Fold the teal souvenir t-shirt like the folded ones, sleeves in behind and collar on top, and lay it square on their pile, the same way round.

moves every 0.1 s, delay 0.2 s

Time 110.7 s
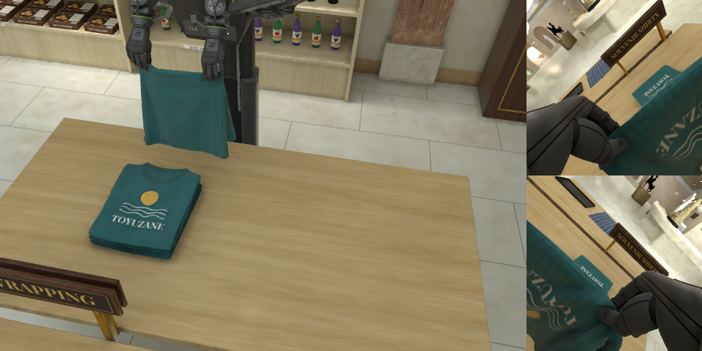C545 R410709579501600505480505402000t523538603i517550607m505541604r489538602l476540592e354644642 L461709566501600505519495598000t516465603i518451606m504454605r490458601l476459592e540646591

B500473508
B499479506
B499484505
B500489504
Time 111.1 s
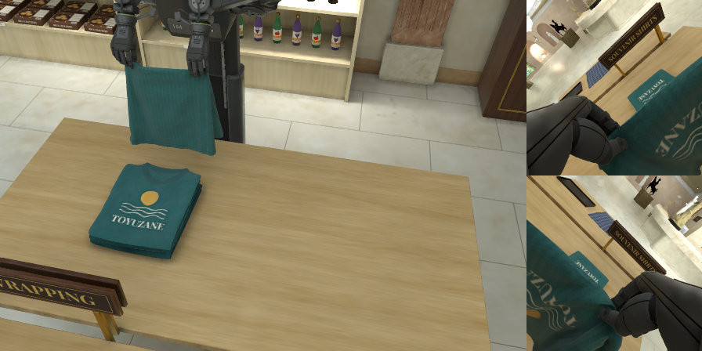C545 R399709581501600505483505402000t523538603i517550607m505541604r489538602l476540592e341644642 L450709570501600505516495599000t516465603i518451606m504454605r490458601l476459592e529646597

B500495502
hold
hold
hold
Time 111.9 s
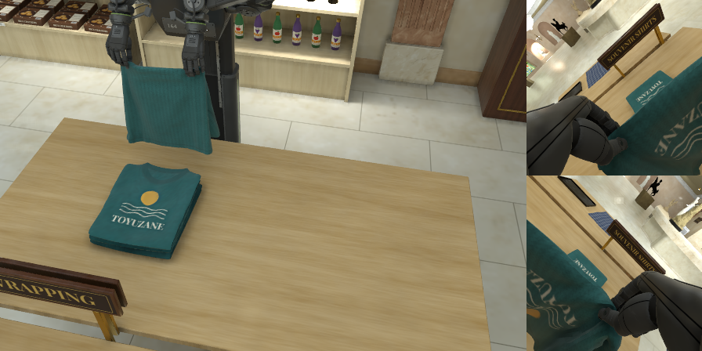C545 R397709582500600505484505401000t523538602i517550607m505540604r489538602l476540592e337644642 L448709571501600505515495599000t516465603i518451606m504454605r490458601l476459592e525646599

hold
hold
hold
hold
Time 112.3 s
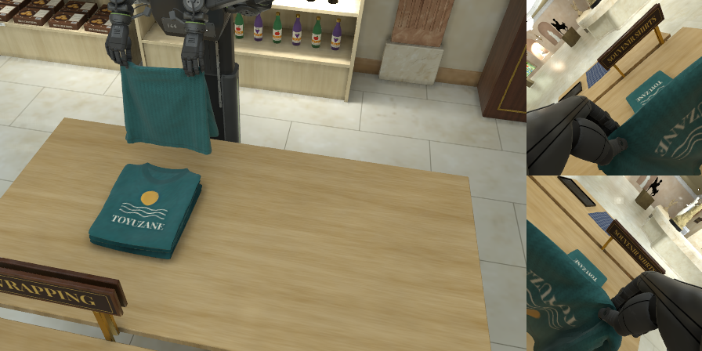C545 R396709582500600505484505401000t523538602i517550607m505540604r489538602l476540592e337644642 L448709571501600505515495599000t516465603i518451606m504454605r490458601l476459592e525646599

hold
hold
hold
hold
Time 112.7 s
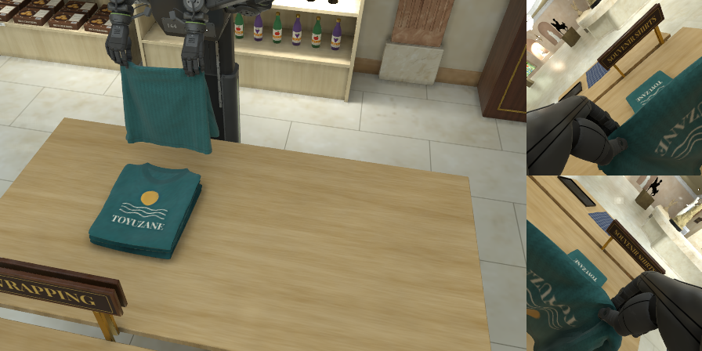C545 R396709582500600505484505401000t523538602i517550607m505540604r489538602l476540592e337644642 L448709571501600505515495599000t516465603i518451606m504454605r490458601l476459592e525646599

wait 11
R500500502 L500500502
R500501502 L500501502
R500503502 L500502502
R500504503 L500504503
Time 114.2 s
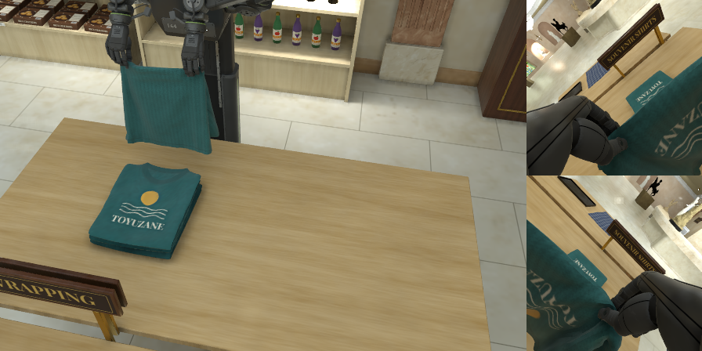C545 R396709582500600505484505401000t523538602i517550607m505540604r489538602l476540592e337644642 L448710571501600505515495599000t516465603i518451606m504454605r490458601l476459592e525646599

R500506503501500500500 L500506504501500500500
R499508504 L500508504
R499510504 L499510504
R499512505501500500500 L499511505501500500500
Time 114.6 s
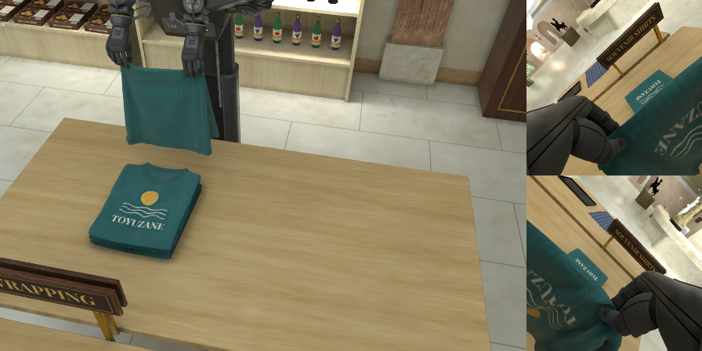C545 R396711582500600505484505401000t523538602i517550607m505540604r489538602l476540592e337644642 L447711572501600506515494599000t516465603i518451606m504454605r490458601l476459592e525646599

R499514504 L499514505
R498516504502501499500 L499515505501501499500
R499518503502501499500 L499518503502501499500
R499519503 L499519503
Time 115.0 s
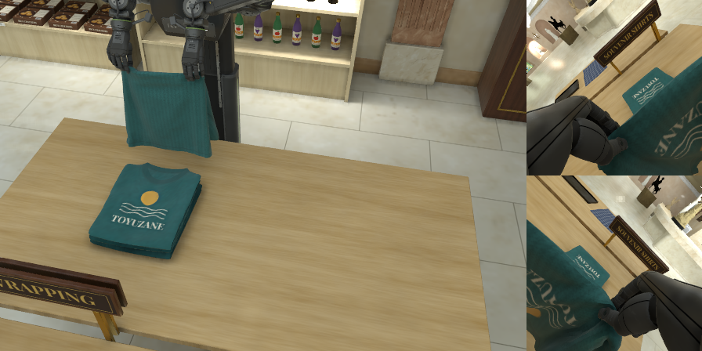C545 R396715584501600506484506401000t523538602i517550607m505540604r489538602l476540592e336646640 L447716573501600507515493599000t516465603i518451606m504454605r490458601l476459592e524647597

R500521501502500500500 L499521501502500500500
R500522500e503507489 L500522500e494508491
R500524498e503508488 L500523498e494509491
R499523497501500500500 L500524497501500500500e494510490
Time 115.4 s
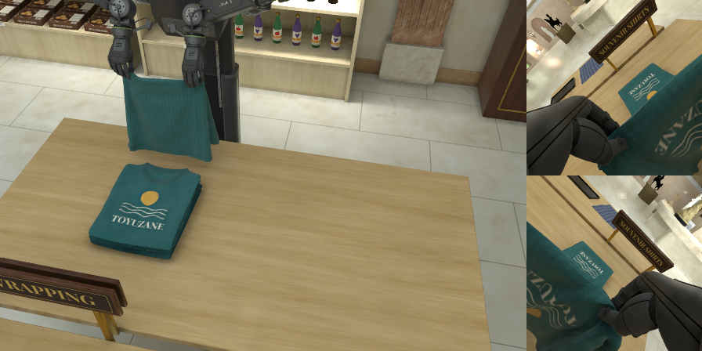C545 R395722584501600509484509402000t523538602i517550607m505540604r489538602l476540592e336649638 L447722573502600509516491598000t516465603i518451606m504454605r490458601l476459592e522650595

R499523496e499517486 L500523496e494511490
R499522494e496523486 L499522494501500500500
R499521493 L499520492
R498520491 L499520491
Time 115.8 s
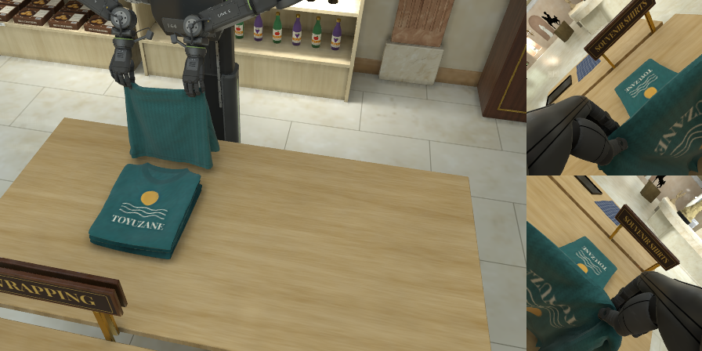C545 R395730583501599510484510402000t523538602i517550607m505540604r489538602l476540592e336652634 L446730572502599510516490598000t516465603i518451606m504454605r490458601l476459592e520653592

R498518489 L499518489
R498518487500500500500 L498518487
R498517485 L498517485
R498517484e501517489 L498517484
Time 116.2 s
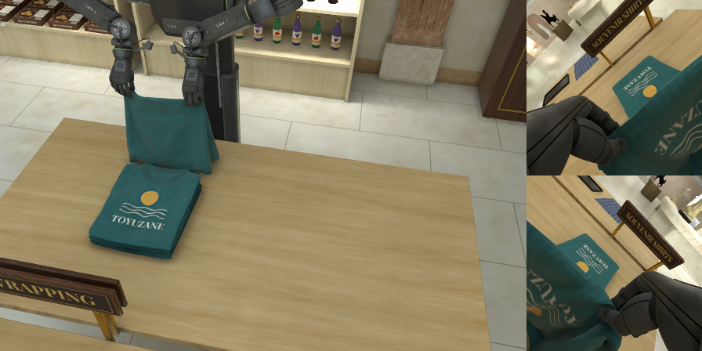C545 R394737579502599510484510402000t523538602i517550607m505540604r489538602l476540592e336658630 L446737568502599511516489598000t516465603i518451606m504454605r490458601l476459592e518657589

R497516483e499522489 L498516483
R497516483 L498516483
R497516483 L497516483e495516491
R497516483 L497516483e497521491
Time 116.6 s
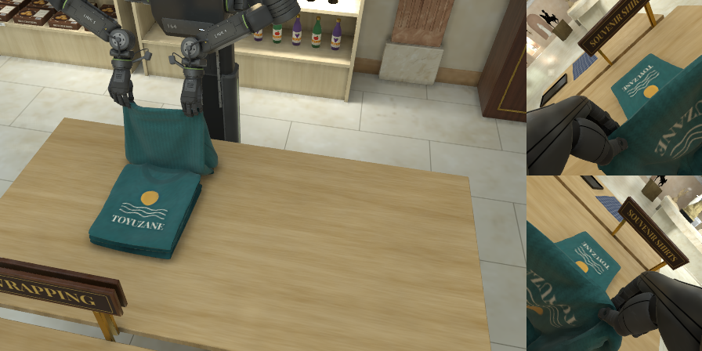C545 R393743573502599511484511402000t523538602i517550607m505540604r489538602l476540592e336664626 L444743562502599511516489598000t516465603i518451606m504454605r490458601l476459592e515661586

R498515483 L498515483e497521492
R498515484 L498515483
R497515483 L498515484
R497515483 L498515484
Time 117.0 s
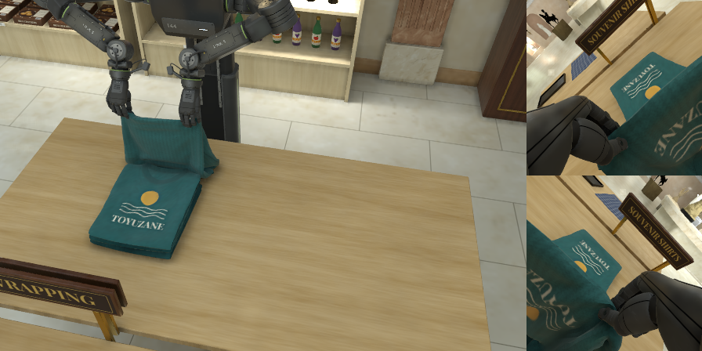C545 R392749567502599511484511402000t523538602i517550607m505540604r489538602l476540592e337668623 L443749556502599511516489598000t516465603i518451606m504454605r490458601l476459592e514667583

R497514483 L498514483
R497514483 L498514483
R497514483 L497514482
R497515483 L497515482
